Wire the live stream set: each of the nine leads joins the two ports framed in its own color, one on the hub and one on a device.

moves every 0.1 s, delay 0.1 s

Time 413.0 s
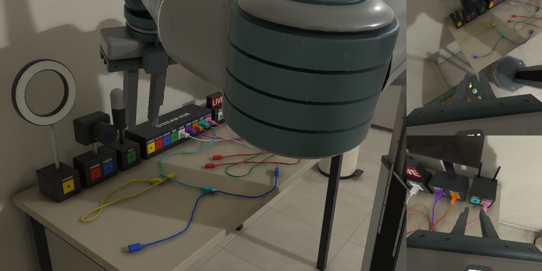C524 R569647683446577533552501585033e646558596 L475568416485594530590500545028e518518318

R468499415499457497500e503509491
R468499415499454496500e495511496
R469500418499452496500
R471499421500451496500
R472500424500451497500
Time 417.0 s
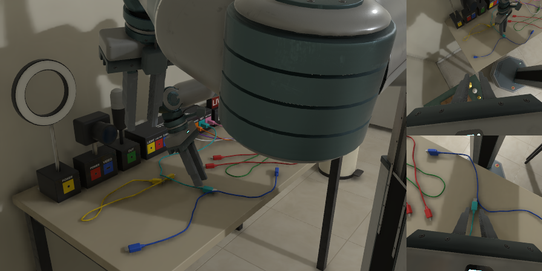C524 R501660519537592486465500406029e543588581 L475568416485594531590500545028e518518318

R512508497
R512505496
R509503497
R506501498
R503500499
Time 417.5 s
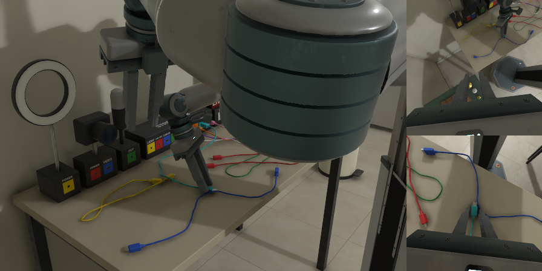C524 R505663518536592486465499406029e546589581 L475568416485594531590500545028e518518318

hold
hold
R501499500500500500471
hold
hold
hold
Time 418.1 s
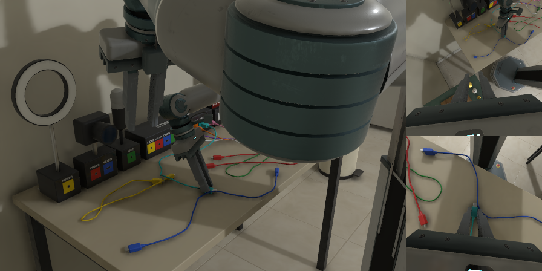C524 R505663518536592486465499406018e547590581 L475568416485594531590500545028e518518318

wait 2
R491497504
R481492507500501500500
R473478510500506500500
R473464513500512500500
R483451522500520500500
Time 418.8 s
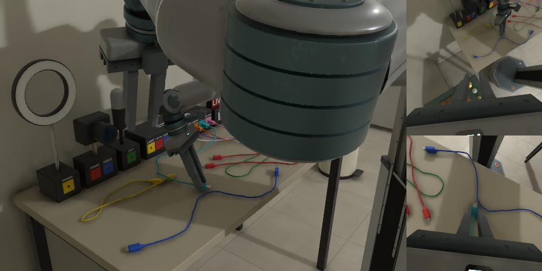C524 R499659520536592485462500407018e544588580 L475568416485594531590500545028e518518318

R498447533500526500500e520481536
R515459549500531500500e542478548
R527476562499534499500e560474555
R533490570499537499500
R534497572499539499500
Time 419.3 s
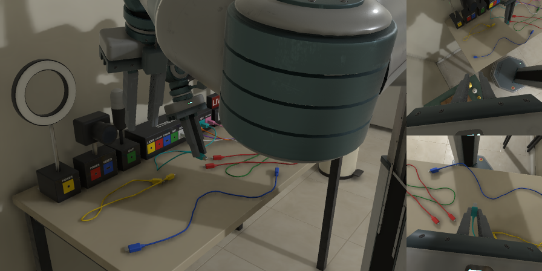C524 R501643537527592472428499430018e554580596 L475568416485594531590500545028e518517318

R532500568500539500500
R530501564500538500500e563446543
R527501557501535500500e553445536
R524500550501532499500
R521500545500529499500
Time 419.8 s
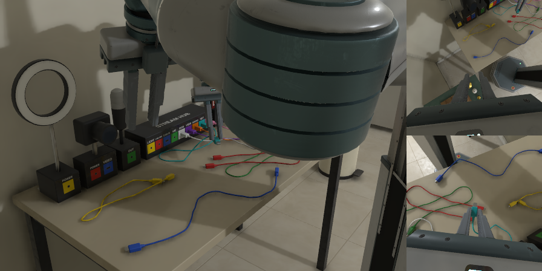C524 R514644565508592461402499478018e584560616 L475568416485594531590500545028e518518318

R520500542500528500500
R519500540500527500500
R519500538501526500500e532470507
R518501537500526500500e541492497
R521501540500529500500e555509487
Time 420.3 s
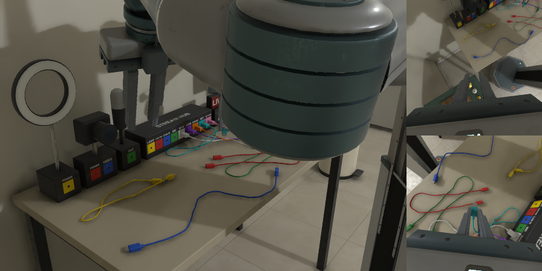C524 R522644582493592461402500518018e598540624 L475568416485594531590500545028e518518318

R526502551500536500500e565513481
R531501562501542499500
R533501569501546500500e569519468
R533500571501548500500e568538454
R534501571501549500500e560553443
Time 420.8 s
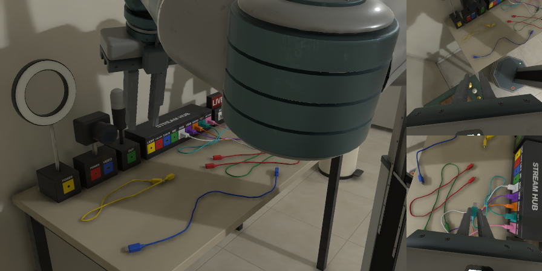C524 R533645605473592471426500568018e624544616 L475568416485594531590500545028e518518318

R535502571501549500500e546546448
R535503572501549500500
R535504575500549500500
R536503577500548500500
R536503579500547500500
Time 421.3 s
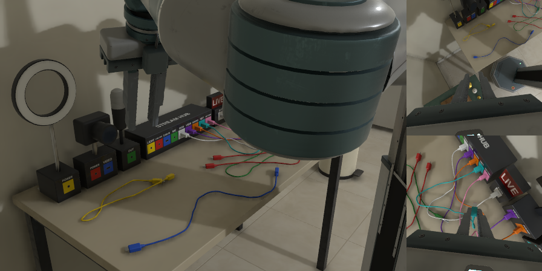C524 R548646636461592495488500599018e643560597 L475568416485594531590500545028e518518318

R537503580501545500500
R536503580501541500500
R534504579501537500500
R529507574501532500500
R520513565501526499500
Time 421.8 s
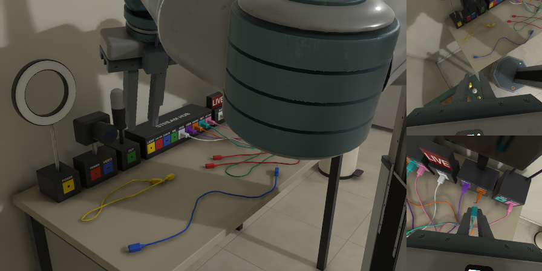C524 R562647666464592516543501590018e642563595 L475568416485594531590500545028e518518318

R510517552501518499500
R500520536501510499500
R494518521
R494512509
hold
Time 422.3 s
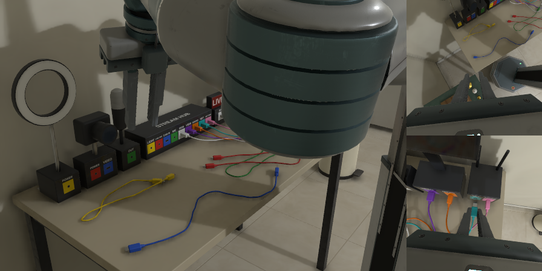C524 R567655688470592525564500576018e630567601 L475568417485594530590500545028e518518318

hold
hold
hold
hold
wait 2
R501498498
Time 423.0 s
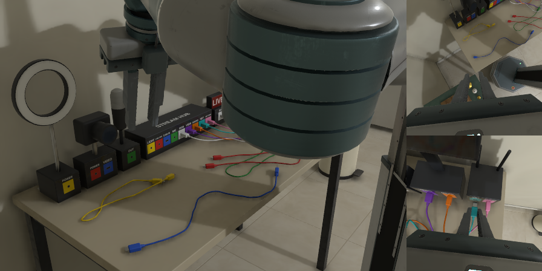C524 R566656688470592526564500577018e628567601 L475568416485594530590500545028e518518318

hold
hold
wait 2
R499498500500501501500
R497498501
R495498502
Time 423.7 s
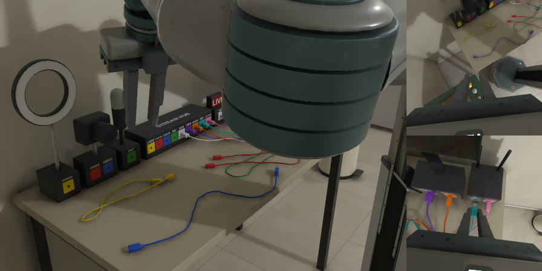C524 R566655688470592526564500576018e628567601 L475568416485594530590500545028e518518318

R495498503
R495498503
R495498504
R495498504
R496498504
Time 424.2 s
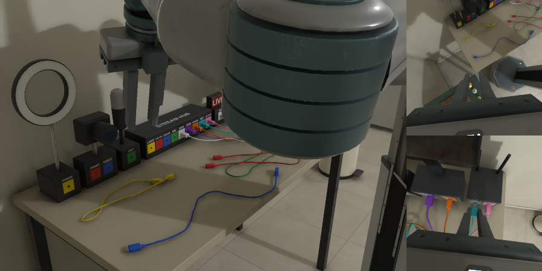C524 R564655689469592526565500576018e626568602 L475568416485594530590500545028e518518318

R495499504
R495499504
R494499505
R494499505
R493499506
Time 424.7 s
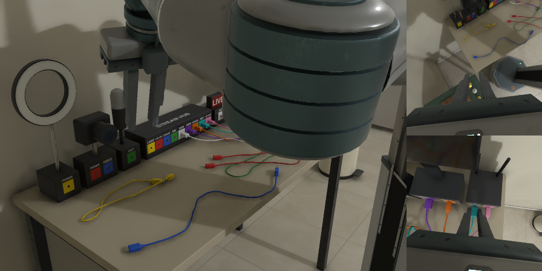C524 R563655691470592525565500576018e623567604 L475568416485594531590500545028e518518318

R492499507
R491499508
R491499508
R490499509
R488499510
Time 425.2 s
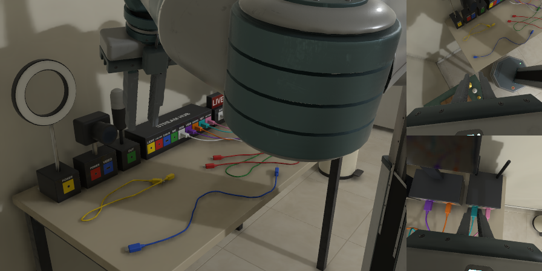C524 R562655692470592525565501576018e621567605 L475568416485594531590500544028e518518318

R487499511
R485498513
R500502502500500500500
hold
hold
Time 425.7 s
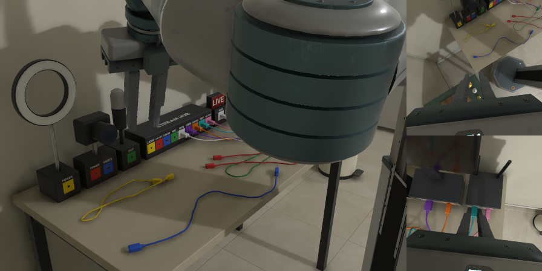C524 R562655692472593523565501576018e619566606 L476568416485594531590500544028e518518318

hold
hold
hold
R498500501501500501510
R499498500500500501509
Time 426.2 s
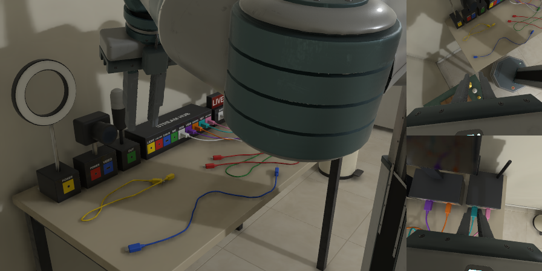C524 R562655692472593523565501576018e620566606 L475568416485594531589500545028e518518318

R502495499
R505489496500500500500
R507482494
R508478493
R506482495e516484503
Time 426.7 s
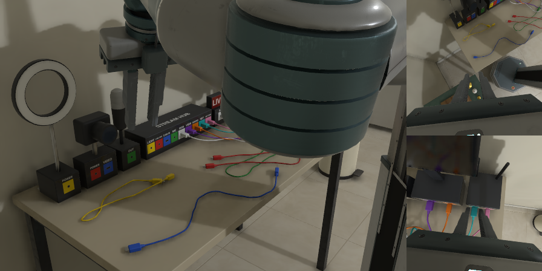C524 R562653691471593523565501576027e623565605 L475568417485594530589500545028e518518318

Re511478509
Re506474513
Re503473514
R501498497e504473513
R499491487500502500500e512478505
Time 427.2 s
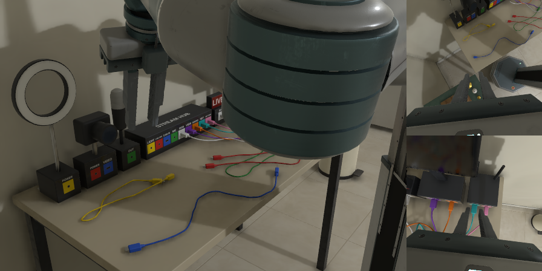C524 R563649690471593524565501576027e628557608 L475568416485594530590500545028e518518318

R494483474500504501500e521485497
R485483458500507501500e525493490
R475489445500510501500e521502488
R467495436500513500500e512512487
R462499432500516500500
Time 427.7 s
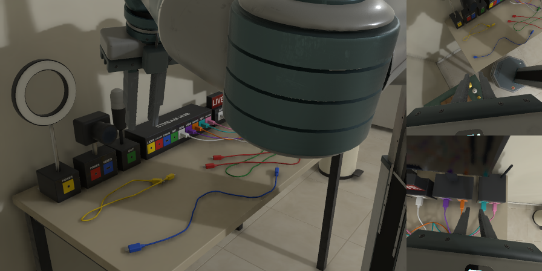C524 R560645681472593525569501573027e635551607 L475568416485594530590500545028e518518318

R460500431500519501500
R460500431500520501500
R461500432500522501500
R461500432500523501500
R461500431500524501500
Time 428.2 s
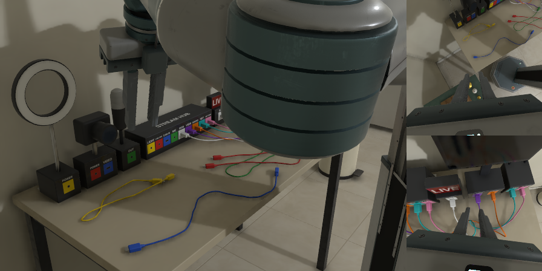C524 R542645650480593532586500551027e634564600 L475568416485594530590500545028e518517318

R460500431500524501500
R460500431500525501500e448550477
R461501431500525501500
R461501431500526500500
R461501431499526500500
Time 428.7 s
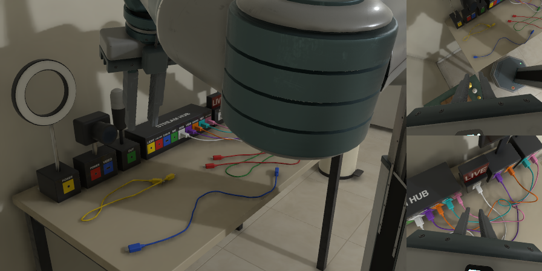C524 R525645622492592538598501518027e615585591 L475568416485594530590500545028e518517318

R460500431499526500500
R461500432499525500500e430537453
R468500443500520500500e441525463
R474500456500515500500e455505492
R481500467500511501500e463480531
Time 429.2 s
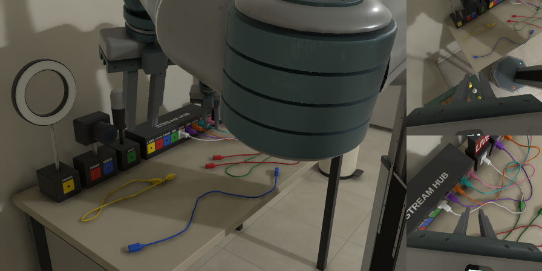C524 R508646594506592538598501481027e587603573 L475568416485594530590500545028e518517318

R484500472500510501500e464468546
R486501472499510500500e460466545
R481502463498513500500e446467533
R474502452498516499500e432468521
R468501442499519499500e423471505
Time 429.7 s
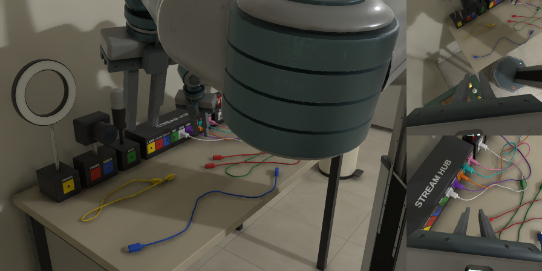C524 R501646581511592538595502467027e570593586 L475568416485594531589500545028e518518318

R465501436499520500500e421477488
R463501433499519500500e426484474
R463502432498517500500e432490463
R466503438499514500500e444496457
R470506445499511501500e457502455
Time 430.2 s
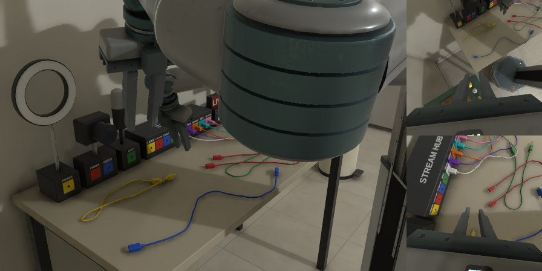C524 R486647557521592534583502444027e539584581 L475568416485594530590500545028e518517318

R478511460499508501500
R486516474
R493514488
hold
hold
